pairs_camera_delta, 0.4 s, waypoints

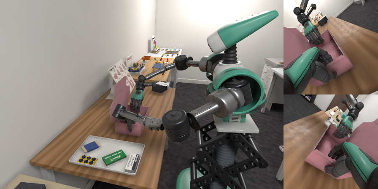R -20 106 1249, -5 96 26, -23 25 -94, 31, tips 15 24 124, 21 70 126, 4 70 125, -12 70 121, -27 73 109. L -61 196 1063, 6 84 53, -27 53 -81, 31, tips 15 -23 124, 21 -70 125, 4 -70 125, -12 -71 121, -28 -73 109. Base. Camera 1437, 1 -92 -40

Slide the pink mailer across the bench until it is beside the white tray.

R: position x=+0 y=+0 z=-1 rotation rx=-0.2 ry=+0.0 rz=+0.0 grip=-15 thumb thumb_x=+1 thumb_y=+7 thumb_z=-1 index index_x=+0 index_y=+0 index_z=+0 middle middle_x=+0 middle_y=+0 middle_z=-1 ring ring_x=+0 ring_y=+0 ring_z=+0 little little_x=+0 little_y=+1 little_z=+0 | L: position x=+0 y=-1 z=+2 rotation rx=+0.1 ry=+0.1 rz=+0.0 grip=-15 thumb thumb_x=+0 thumb_y=-8 thumb_z=-1 index index_x=+0 index_y=+0 index_z=+0 middle middle_x=+0 middle_y=+0 middle_z=+0 ring ring_x=+0 ring_y=+0 ring_z=+0 little little_x=+0 little_y=+0 little_z=+0 | base forward=+8 left=+5 turn_left=+0.0
